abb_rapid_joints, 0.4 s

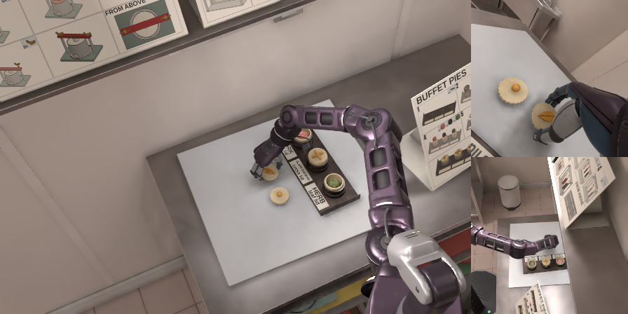R joints 76 92 -106 70 143 -51 -84, 357 -532 41, 0 0 -100, 81 59 0, 49, tips 13 8 105, 20 68 106, 6 70 105, -8 34 53, -18 33 48. Torso joints 686. Base. Camera 239 305 1374, 14 -55 -83, -99 -12 -9
MoveAbsJ [76.4,91.9,-105.6,69.8,143.3,-51.3,-84.5], vmax, fine, tool0;
g_MoveTo 48.7;
Set_thumb [12.6,7.6,104.9];
Set_index [20.1,68.1,105.5];
Set_middle [5.6,69.7,105.3];
Set_ring [-8.3,33.7,53.2];
Set_little [-17.6,33.3,48.2];
Set_torso [685.9];
Set_base [0.0,0.0,0.0];

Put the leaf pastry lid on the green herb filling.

MoveAbsJ [75.5,111.4,-95.8,93.4,127.6,-46.5,-60.5], vmax, fine, tool0;
g_MoveTo 32.5;
Set_thumb [12.8,13.2,104.9];
Set_index [19.2,64.8,105.5];
Set_middle [5.6,65.7,105.3];
Set_ring [-8.2,34.7,49.9];
Set_little [-17.8,33.3,46.6];
